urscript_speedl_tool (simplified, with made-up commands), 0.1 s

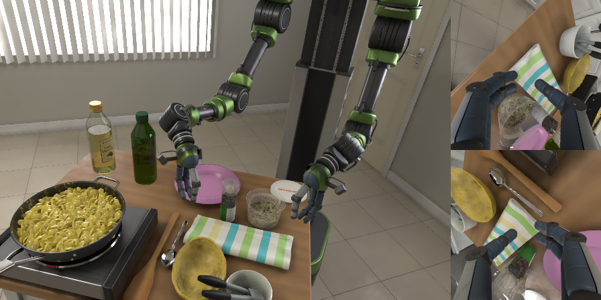R -59 623 760, 13 91 -40, -47 41 78, 28, tips 0 -23 146, 12 22 147, -12 22 146. L 255 623 700, -35 84 -40, -73 -52 -44, 28, tips 0 23 145, 12 -22 147, -12 -22 147. Camera 725, 4 52 85, 100 -7 0

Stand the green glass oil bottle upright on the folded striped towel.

right: speedl(in_tool([-0.002, -0.007, -0.020, -0.04, 0.02, -0.02]), a=5)
right: rq_move(198)
right: set_thumb([0.000, 0.000, 0.000])
right: set_index([0.000, 0.000, 0.000])
right: set_middle([0.000, 0.000, 0.000])
left: speedl(in_tool([0.003, 0.008, -0.019, 0.08, 0.01, 0.02]), a=5)
left: rq_move(198)
left: set_thumb([0.000, 0.000, 0.000])
left: set_index([0.000, 0.000, 0.000])
left: set_middle([0.000, 0.000, 0.000])
